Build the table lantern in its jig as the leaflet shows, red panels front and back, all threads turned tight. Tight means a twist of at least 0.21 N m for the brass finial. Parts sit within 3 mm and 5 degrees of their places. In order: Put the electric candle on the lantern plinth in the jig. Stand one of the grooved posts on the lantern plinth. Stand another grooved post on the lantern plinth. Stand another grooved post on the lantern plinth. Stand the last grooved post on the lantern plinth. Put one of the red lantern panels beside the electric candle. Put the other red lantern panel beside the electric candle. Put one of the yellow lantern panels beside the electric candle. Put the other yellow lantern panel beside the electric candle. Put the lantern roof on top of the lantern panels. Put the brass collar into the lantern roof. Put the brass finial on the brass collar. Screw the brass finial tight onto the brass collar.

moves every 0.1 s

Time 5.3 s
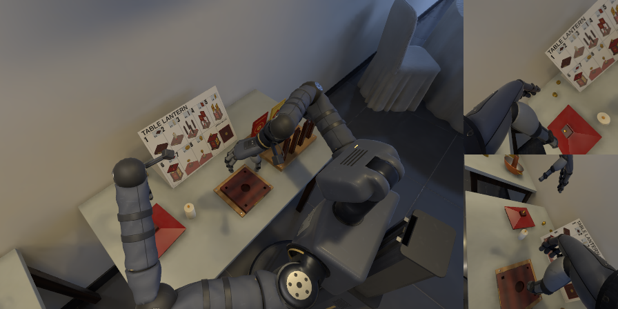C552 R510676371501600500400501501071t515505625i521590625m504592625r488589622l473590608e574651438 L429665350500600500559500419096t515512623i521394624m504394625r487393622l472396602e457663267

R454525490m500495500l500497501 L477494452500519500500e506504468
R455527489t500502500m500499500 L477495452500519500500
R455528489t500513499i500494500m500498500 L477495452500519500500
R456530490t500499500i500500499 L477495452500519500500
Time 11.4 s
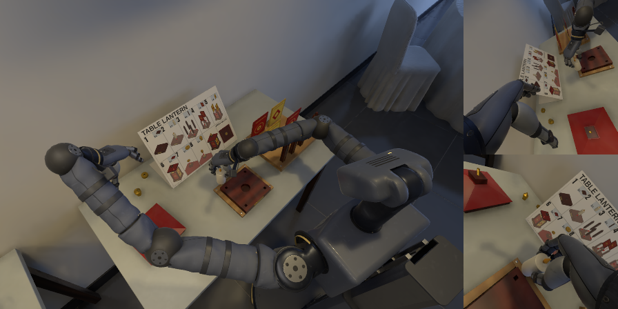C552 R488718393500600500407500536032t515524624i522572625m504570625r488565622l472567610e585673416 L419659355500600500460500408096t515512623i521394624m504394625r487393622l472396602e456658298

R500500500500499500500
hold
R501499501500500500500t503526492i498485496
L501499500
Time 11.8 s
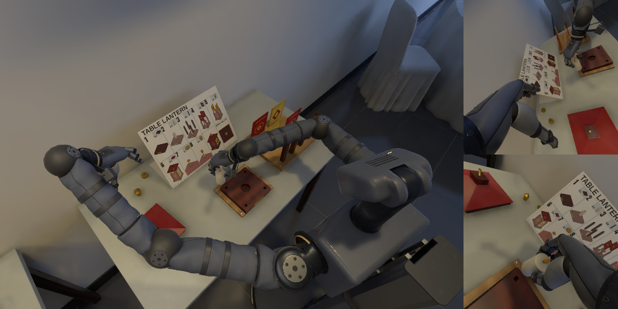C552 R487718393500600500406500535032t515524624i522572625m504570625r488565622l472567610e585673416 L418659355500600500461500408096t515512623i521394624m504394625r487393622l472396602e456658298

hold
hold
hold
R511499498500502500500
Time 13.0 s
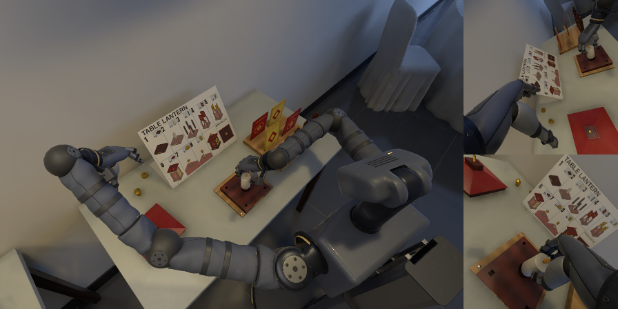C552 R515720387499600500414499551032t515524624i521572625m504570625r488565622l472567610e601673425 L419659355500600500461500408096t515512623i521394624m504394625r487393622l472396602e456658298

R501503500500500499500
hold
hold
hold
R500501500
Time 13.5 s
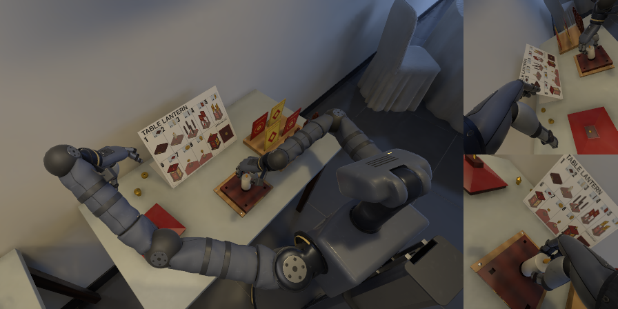C552 R515721387500600500414500551032t515524624i521572625m504570625r488565622l472567610e601673425 L418659355500600500461500408096t515512623i521394624m504394625r487393622l472396602e456658298

R500504500
R500505499
R500505499
R500505500
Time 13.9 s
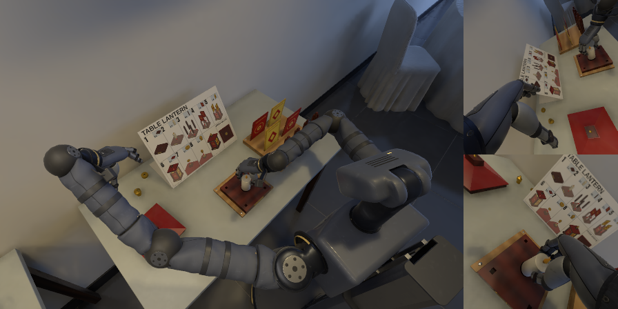C552 R515723387500600500414500551032t515524624i521572625m504570625r488565622l472567610e600674425 L418659355500600500461500408096t515512623i521394624m504394625r487393622l472396602e456658298

R500505500
R501504500
R501505500
R500505500
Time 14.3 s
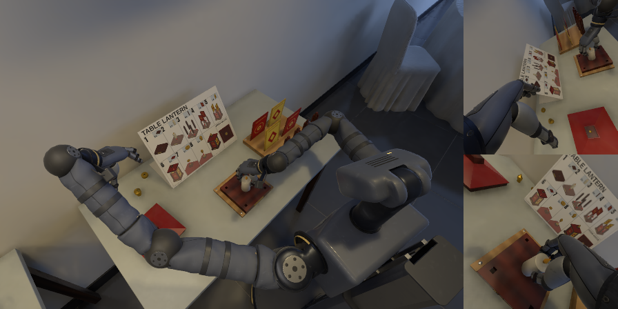C552 R515725387500600500414500551032t515524624i521572625m504570625r488565622l472567610e601675425 L418659355500600500461500408096t515512623i521394624m504394625r487393622l472396602e456658298

R500505500
R500505500
R501505500
R501504500
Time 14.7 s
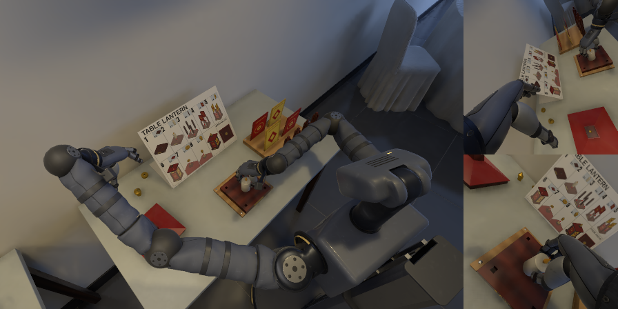C552 R515727387500600500414500551032t515524624i521572625m504570625r488565622l472567610e601677425 L418659355500600500461500408096t515512623i521394624m504394625r487393622l472396602e456658298

R500504500
R500505500
R500504500
R501504500500500500500
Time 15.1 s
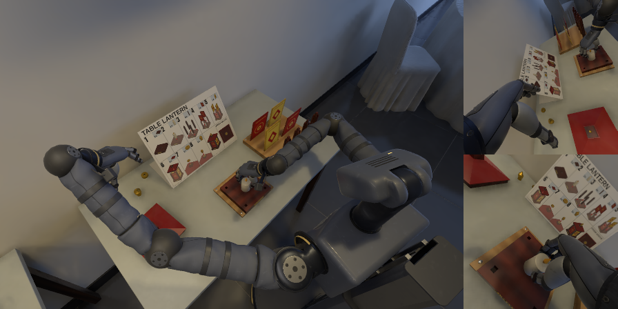C552 R515728387499600500414500551032t515524624i520572625m504570625r488565622l472567610e601678425 L419659354500600500461500408096t515512623i521394624m504394625r487393622l472396602e456658298

R500500500
hold
Rt501526492
hold
hold
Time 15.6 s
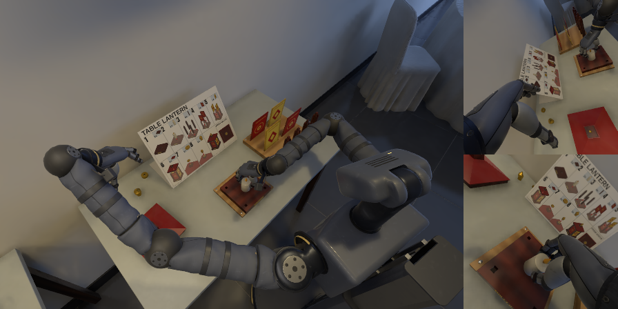C552 R515728387499600500414500551032t515524624i520572625m504570625r488565622l472567610e600678425 L418659355500600500461500408096t515512623i521394624m504394625r487393622l472396602e456658298

hold
Rt501525493i500486497
R501500500t500512498i500493499m500495499
Rt500499500i499500500m500501500
Rt500499500i499502500m500502500r500502500l500502500
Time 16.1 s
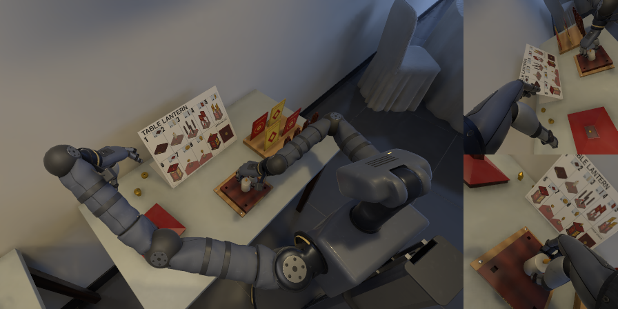C552 R515728387499600500414500551034t515523625i521573625m504571626r488565622l472567610e601678425 L418659355500600500461500408096t515512623i521394624m504394625r487393622l472396602e456658298

R500500500t500498500i500503500m500503500r500504500l500504500
Rt500497500i500503500m500503500r500505500l500505500
Rt500490500i500508500m500508500r500513500l500513500
Rt500490500i500508500m500509500r500514500l500514500
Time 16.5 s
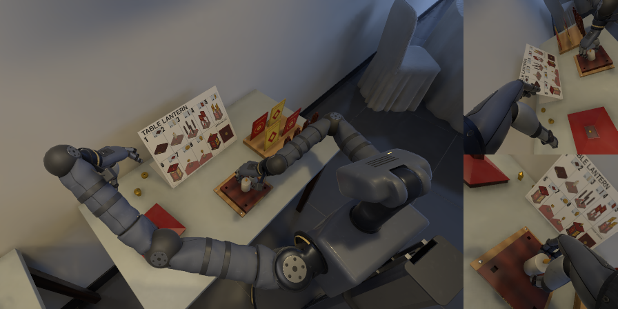C552 R515728387500600500414500551049t515515625i520580625m504578626r488576622l472578610e601678425 L418659355500600500461500408096t515512623i521394624m504394625r487393622l472396602e456658298

Ri501504500
hold
R500497500
R500488500
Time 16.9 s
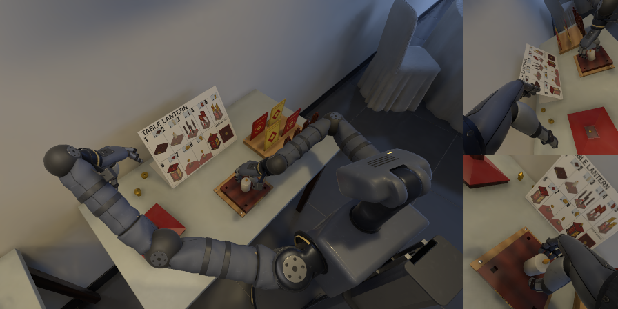C552 R515727387500600500414500551057t515511625i521582625m504582626r488583622l472585610e601678425 L418659355500600500461500408096t515512623i521394624m504394625r487393622l472396602e456658298

R501478500
R501467500t500501500
R500463500
R500471500
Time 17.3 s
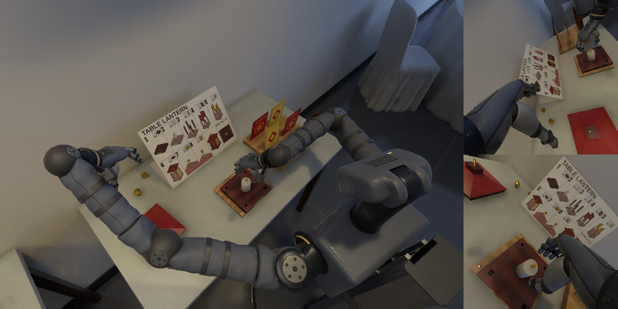C552 R515713387499600500414500551056t515511624i521582625m504582626r488583622l472585610e601671425 L418659355500600500461500408096t515512623i521394624m504394625r487393622l472396602e456658298

R500483500
R500492500
hold
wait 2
Rt500498500i499502500m500498499
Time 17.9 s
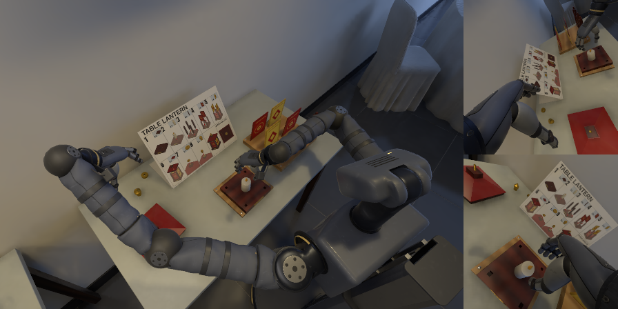C552 R515710387499600500414500551056t515512625i521582625m504582626r488583622l472585610e600669425 L418659355500600500461500408096t515512623i521394624m504394625r487393622l472396602e456658298

Rt500493501i498509501m500484492r500490497l501498500
Rt500484500i496516500m501470477r501472485l503477497
Rt500481499i495515499m502467463r502460462l506458480
Rt500484498i496513498m502480464r502472455l506461459
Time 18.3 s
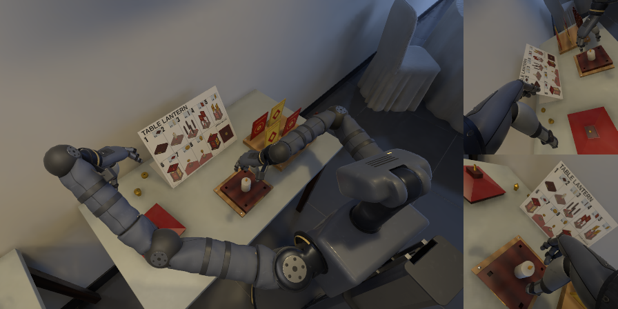C552 R515710387499600500414500551063t515496625i517598626m505551600r489551603l478558604e600669425 L418659355500600500461500408096t515512623i521394624m504394625r487393622l472396602e456658298

Ri498508498m501492478r501489464l501480459
Rm500498491l502498474
Rm500499494l500501490
Rm500500496r500500498l500501497
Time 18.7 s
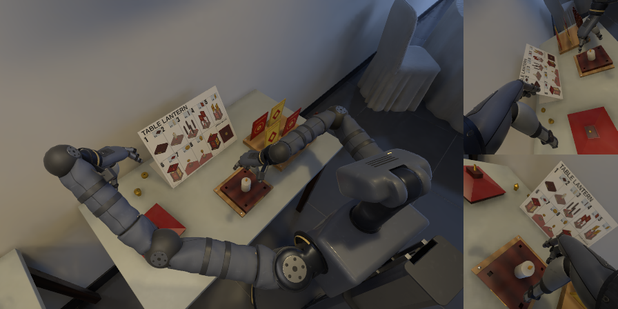C552 R515710387499600500414500551071t515488623i515605624m506543577r490540567l478539562e600669425 L418659355500600500461500408096t515512623i521394624m504394625r487393622l472396602e456658298

Rl501500498
hold
R501499501t500509502i500491502
R507497506500501500500t500517502i500483502e507495502
R515493512500502500500t500515501i500485501e517493506
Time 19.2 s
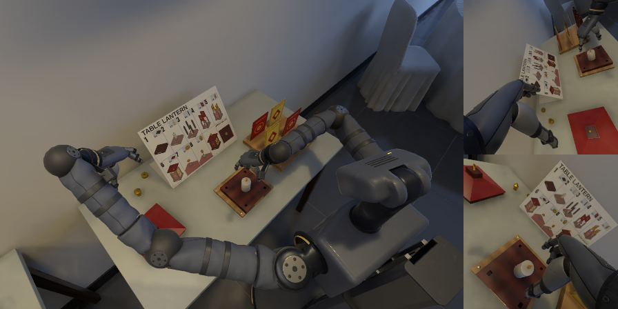C552 R515710387500600500414500551064t515493624i515599625m506543575r490540566l479539560e602668425 L418659355500600500461500408096t515512623i521394624m504394625r487393622l472396602e456658298

R526488521500504500500t500510500i500489500e528494509
R534485528500506500500t500509500i500490500e538495511
R537484531500506500500t500511500i500489500e543495510
R537483531500506500500t500510500i500489500e544493507
